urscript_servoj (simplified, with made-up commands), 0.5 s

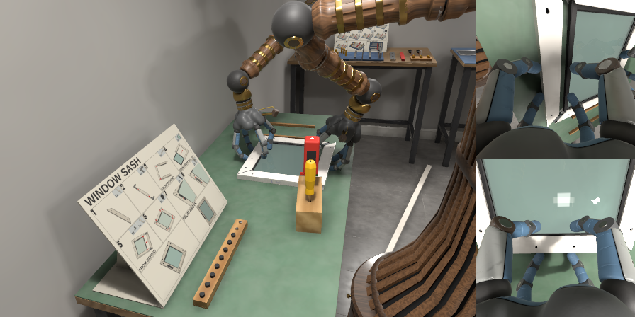R joints 20 79 -115 71 99 -69 11, 695 -82 30, -22 3 -97, 77 62 -16, 84, tips 0 -52 179, 51 0 179, 0 52 179, -53 1 179. L joints 1 85 -136 124 35 -75 3, 437 -53 35, 43 -5 -90, 71 63 31, 83, tips 0 51 179, 52 0 179, 0 -52 179, -52 0 179. Torso joints 462. Base. Camera 442 1147 653, 23 -86 -46, -97 -23 -6
right: servoj([0.3563, 1.3873, -2.0149, 1.2418, 1.7348, -1.2122, 0.1839])
right: rq_move(145)
right: set_thumb([0.000, -0.052, 0.179])
right: set_index([0.051, 0.000, 0.179])
right: set_middle([0.000, 0.052, 0.179])
right: set_ring([-0.053, 0.001, 0.179])
left: servoj([0.0189, 1.4896, -2.3678, 2.1720, 0.6163, -1.3175, 0.0455])
left: rq_move(146)
left: set_thumb([0.000, 0.051, 0.179])
left: set_index([0.052, 0.000, 0.179])
left: set_middle([0.000, -0.052, 0.179])
left: set_ring([-0.052, 0.000, 0.179])
set_torso([0.462])
set_base([0.000, 0.000, 0.0000])

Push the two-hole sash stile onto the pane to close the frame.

right: servoj([0.3561, 1.3857, -2.0154, 1.2402, 1.7352, -1.2123, 0.1835])
right: rq_move(146)
right: set_index([0.052, 0.000, 0.179])
right: set_ring([-0.051, -0.001, 0.179])
left: servoj([0.0624, 1.4770, -2.3397, 2.1367, 0.6190, -1.2989, -0.0287])
left: set_middle([-0.001, -0.052, 0.180])
set_torso([0.463])
